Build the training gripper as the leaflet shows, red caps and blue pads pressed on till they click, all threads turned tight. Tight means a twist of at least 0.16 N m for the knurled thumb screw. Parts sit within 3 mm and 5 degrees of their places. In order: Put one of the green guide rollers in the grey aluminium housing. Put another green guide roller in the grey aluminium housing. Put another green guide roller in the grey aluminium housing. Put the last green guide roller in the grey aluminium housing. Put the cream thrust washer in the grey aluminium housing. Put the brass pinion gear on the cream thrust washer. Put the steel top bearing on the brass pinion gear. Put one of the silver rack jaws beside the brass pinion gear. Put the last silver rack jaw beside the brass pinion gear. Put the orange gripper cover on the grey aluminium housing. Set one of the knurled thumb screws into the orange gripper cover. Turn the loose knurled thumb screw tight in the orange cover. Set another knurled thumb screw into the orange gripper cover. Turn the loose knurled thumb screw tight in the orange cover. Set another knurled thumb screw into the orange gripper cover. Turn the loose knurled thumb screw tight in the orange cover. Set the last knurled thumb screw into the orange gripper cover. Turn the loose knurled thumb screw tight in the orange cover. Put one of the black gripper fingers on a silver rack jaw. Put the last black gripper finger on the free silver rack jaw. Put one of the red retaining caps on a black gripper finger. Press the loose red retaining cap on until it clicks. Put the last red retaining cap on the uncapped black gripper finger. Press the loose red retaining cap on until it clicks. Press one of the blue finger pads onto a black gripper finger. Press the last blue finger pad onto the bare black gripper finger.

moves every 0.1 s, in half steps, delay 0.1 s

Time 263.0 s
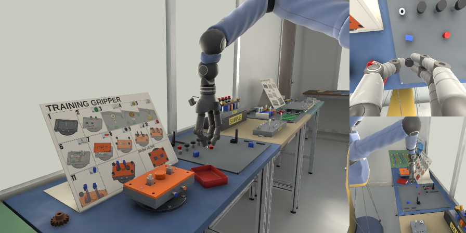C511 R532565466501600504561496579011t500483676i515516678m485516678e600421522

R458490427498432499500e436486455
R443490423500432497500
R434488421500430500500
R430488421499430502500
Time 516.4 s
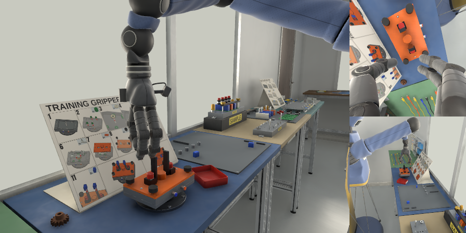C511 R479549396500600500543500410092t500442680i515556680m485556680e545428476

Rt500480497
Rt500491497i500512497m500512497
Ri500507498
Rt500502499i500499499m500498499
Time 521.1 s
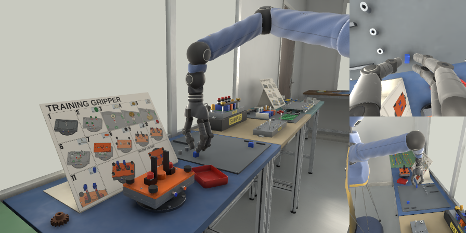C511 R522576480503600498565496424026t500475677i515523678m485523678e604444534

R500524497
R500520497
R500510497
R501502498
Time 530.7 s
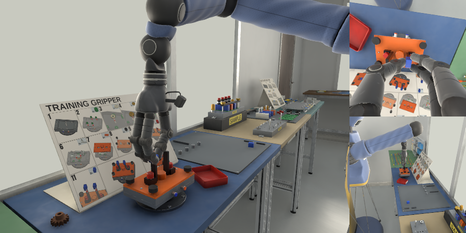C511 R487553398497600496444495417008t500486676i515516678m485516678e548435486

R501500498
Rt500515493i500488495m500487495
Rt500505498i500496499m500496499
Rt500499500i500501500m500501500
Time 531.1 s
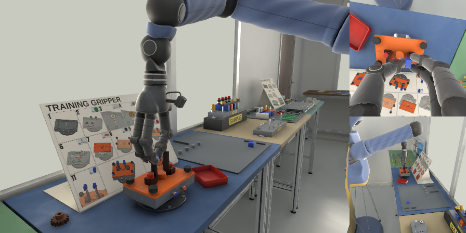C511 R488554398497600496445495417008t500485677i515516678m485516678e548435486

Rt500498500i500502500m500502500
Rt500497500i500503500m500503500
Rt500496500i500504500m500504500
Rt500493500i500507500m500506500
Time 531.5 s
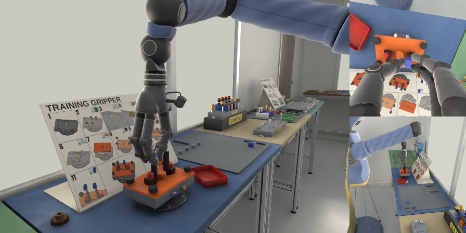C511 R488554398497600496445495417015t500482677i515519678m485519679e548435486

Ri500505500m500504500
Ri500502500
hold
hold
R501488496
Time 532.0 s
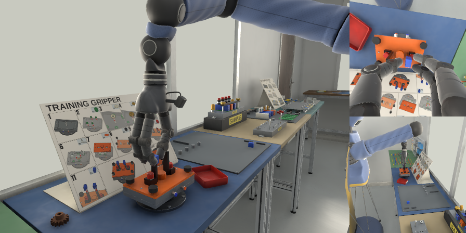C511 R488554398497600496445495417025t500476677i515523678m485523679e548435486

R502476497e507482498
R501458498
R504448501t500499500i500501500m500501500
R516458515
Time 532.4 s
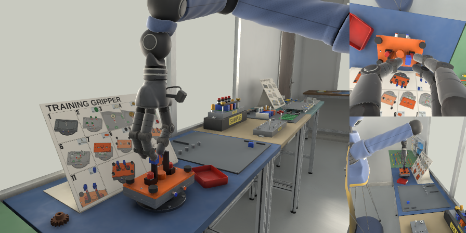C511 R488547398497600496445495417025t500476677i515523678m485523679e551430486

R531480532500498500500
R546500551
R561512565e554504564
R569518574501500498500e563504569
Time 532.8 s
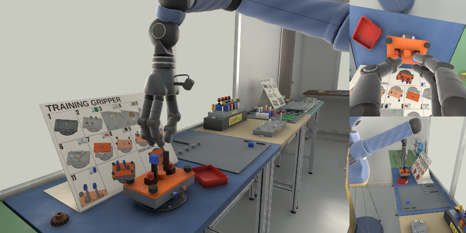C511 R496545407497600496445495416026t500475677i515524678m485523679e561429497

R572518576501498498500e566512571
R572520576e572518573
R571518578e574516568
R571518578e579520568
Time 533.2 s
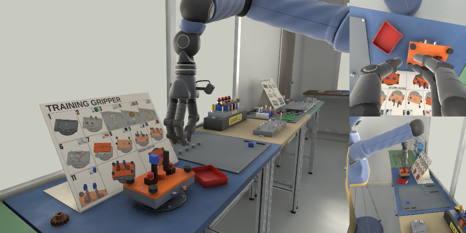C511 R511549424497600496446495416026t500475677i515524678m485523679e577431513

R571518578501498498500e583520566
R574520578e588520563
R572518576e592520558
R571518578e596522556
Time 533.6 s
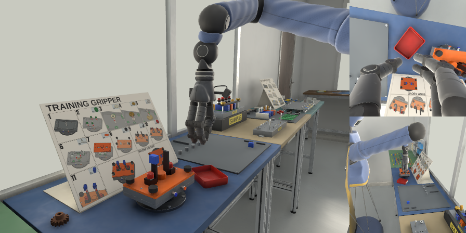C511 R527553442497600496447495415026t500475677i515524678m485523679e596435527

R571518578501498498500e598524550
R571518578e605524548
R572518576e608526543
R574518578
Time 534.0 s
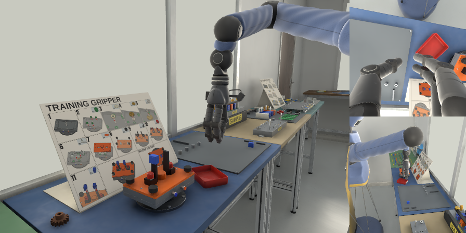C511 R542558459497600496448495415027t500475677i515524678m485523679e619440537

R571520578
R571520578502498497500e614534532
R571518578e617528525
R571518575e621532520
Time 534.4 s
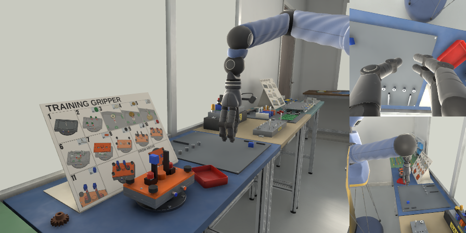C511 R558563477498600496449496414027t500475677i515524678m485523679e644447544

R572518576503500500500e621540513
R573518579e625542508
R570516577e620542502
R565516573503498500500e609542496
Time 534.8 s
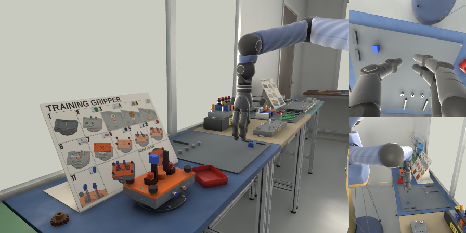C511 R574567494498600496449496414027t500475677i515524678m485523679e671455546

R558516565e595540492
R549512551e576532490
R536510535
R518510519
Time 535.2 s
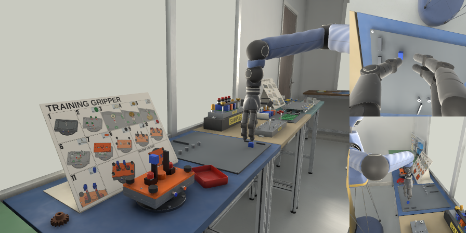C511 R586571507498600497450496414027t500475677i515524678m485523679e688462544

R505512506
R500508500501500498500
R500504497
hold
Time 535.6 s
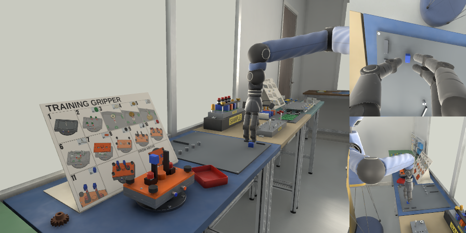C511 R588573509498600497450497414027t500475677i515524678m485523679e688463544

hold
hold
hold
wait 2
R498506496
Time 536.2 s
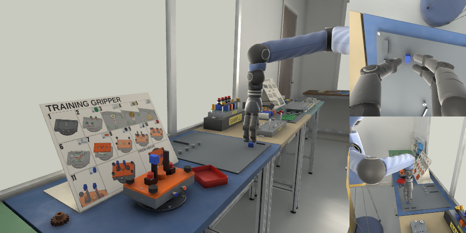C511 R588574509498600497449497414027t500475677i515524678m485523679e688463544

R498514496500502500500
R497522498
R498524499
R501520498
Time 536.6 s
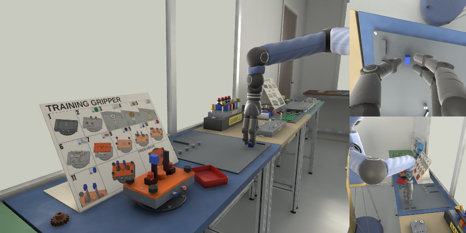C511 R587578509499600497449497414027t500475677i515524678m485523679e686465545

R500510497
R500502497
hold
Rt500505500i500496500m500494500
Rt500506500i500495500
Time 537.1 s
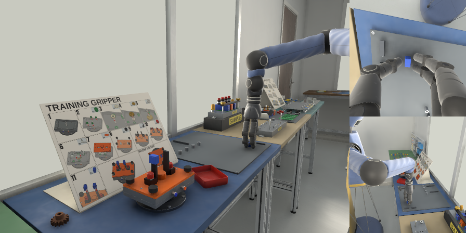C511 R587580509499600497449497414026t500475677i515524678m485523679e686466545

Ri500495500m500493500
Rt500506500i500495500m500493499
Rt500506500i500495500m500493499
Rt500506500i500495500m500494500
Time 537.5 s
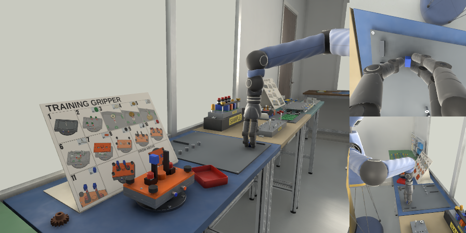C511 R587580509498600497449497414013t500482677i515518678m485516678e686466545

Rt500502499i500499499m500499499
Rt500504497i500497498m500497498
Rt500507497i500495498m500494497
Rt500509496i500494498m500493497
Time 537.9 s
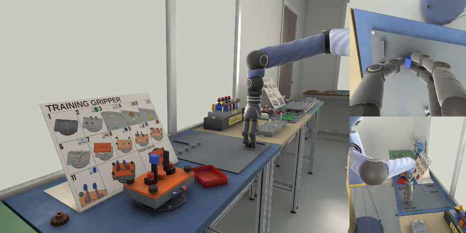C511 R587580509498600497449497414011t500483677i515517678m485515678e686466545

Rt500508497
hold
Ri500494498
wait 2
R500490497
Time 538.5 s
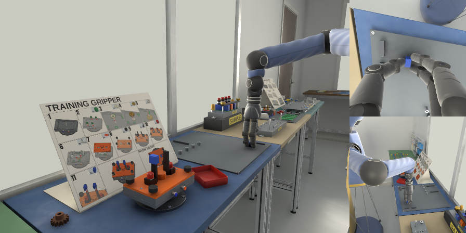C511 R587580509498600497449497414010t500484676i515517678m485514678e686466545

R501478496
R501458496
R498446493500498500500e508476493
R486448479500486500500e487472497
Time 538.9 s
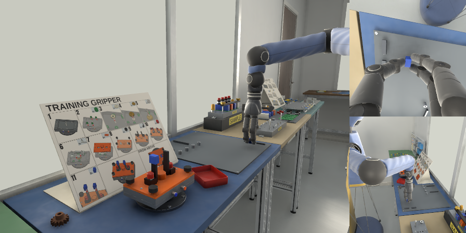C511 R587573509498600497449496414010t500484676i515517678m485514678e687463544

R469460461501470498500e458472505
R450470441501452498500e423466508
R436476425498438499500e401460507
R431480416498432499500e388460504
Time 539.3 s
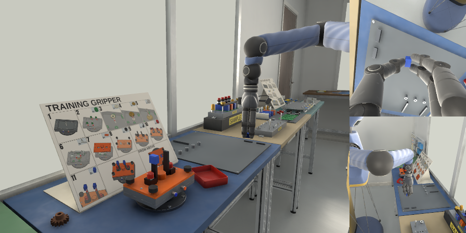C511 R577566498500600497480497402010t500484676i515517678m485514678e671454546

R432480415498430499500e384464499
R430480413499428502500e385464492
R432480415497430500500e387466486
R432478415497430500500e385470479
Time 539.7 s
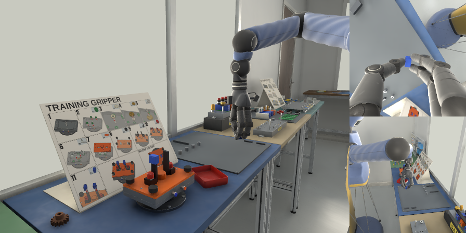C511 R562562480502600497533496406010t500484676i515517678m485514678e643444544

R430478413497430500500e385468472
R432480415500430500500
R430478413500430500500
R430478413497430500500e391474454
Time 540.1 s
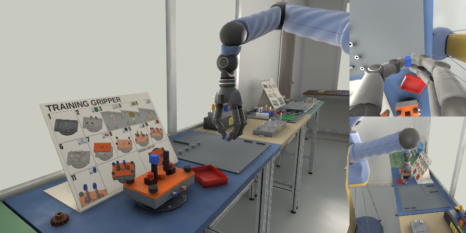C511 R547558462505600498576495435010t500484676i515517678m485514678e615437535

R430480413497430500500e395474449
R432480417500430500500e397474443
R432480415500430500500e401474439
R430478413499430502500e409474435
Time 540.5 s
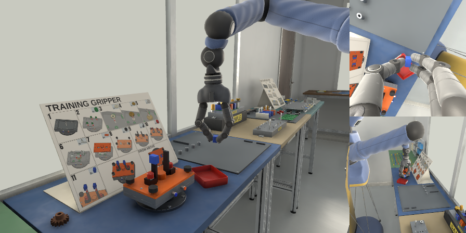C511 R532554444506600500598494482010t500484676i515517678m485514678e591430522

R430480413499430502500
R430480413500430500500
R432480415500430500500
R432480415500430500500e428474419
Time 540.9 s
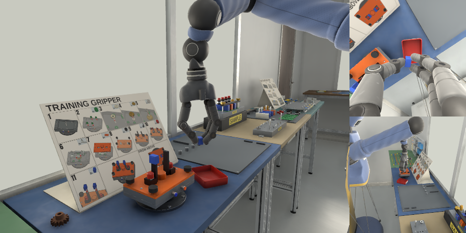C511 R517550426506600503594493535010t500484676i515517678m485514678e571424504

R434480416500430500500e434472416
R437480421500436500500e442476422
R444482432499444502500e455482435
R458488447499456502500
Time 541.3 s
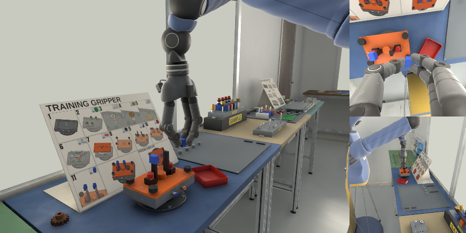C511 R503547409505600506567492574010t500484676i515517678m485514678e558418486

R471494462499468502500
R484502478499482502500
R495510491
R500508497
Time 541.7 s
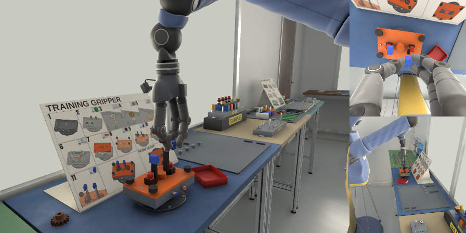C511 R498547404504600506554493584010t500484676i515516678m485514678e554418481

hold
R502500497
hold
hold
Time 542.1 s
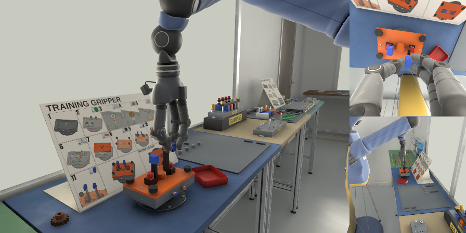C511 R499548404504600505554493584010t500484676i515516678m485514678e554418481

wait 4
R492498504
R484500511498498499500
R482500514
R483502512498498499500
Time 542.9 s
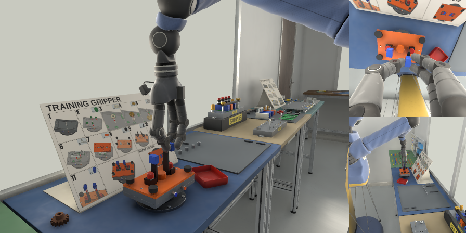C511 R496548406504600505554494584010t500484676i515516678m485514678e554419482

R489504507
R497508500
R500512497500502500500
R500514497
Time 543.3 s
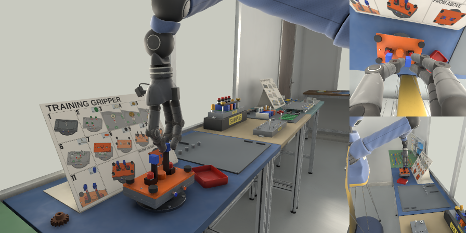C511 R495550408505600504553494584010t500484676i515516678m485514678e553421483

R500514497
R500512497
hold
R501500496
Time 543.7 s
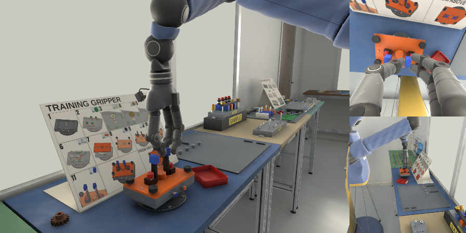C511 R494553408505600504554494584010t500484676i515517678m485514678e552423483

hold
hold
Rt500509497i500492497m500492497
Rt500515494i500487495m500487495
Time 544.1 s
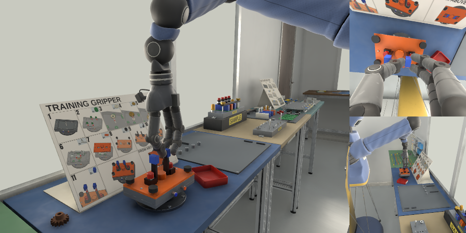C511 R494553408505600504554494584010t500484676i515516678m485514678e552423483

R501504498t500519491i500484493m500484493
R501508498
R500510497i500485494
R500514497
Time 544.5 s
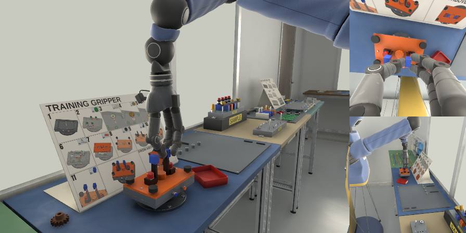C511 R495554408505600504554494584008t500485676i515515677m485514677e552423483

R500518497
R501520498
R500520500
R500518500
